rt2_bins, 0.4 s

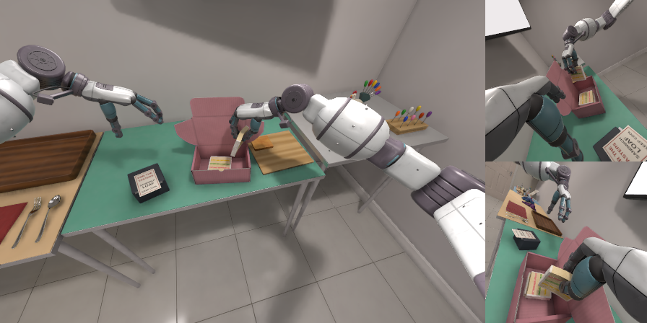R 761 -80 200, 14 28 -95, 46 83 31, 10, tips 22 42 153, 30 72 155, 6 73 155. L 775 272 268, 4 -17 -98, -23 96 -17, 119, tips 21 14 152, 30 -130 154, 6 -130 154. Base. Head -8 46. Camera 200 -11 635, 69 -10 -72, -14 -99 0

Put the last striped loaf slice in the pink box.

0 141 195 125 133 123 162 236 128 128 128 128 128 128 128 128 128 128 128 128 128 128 128 0 128 128 128 128 128 128 128 128 128 128 128 128 128 128
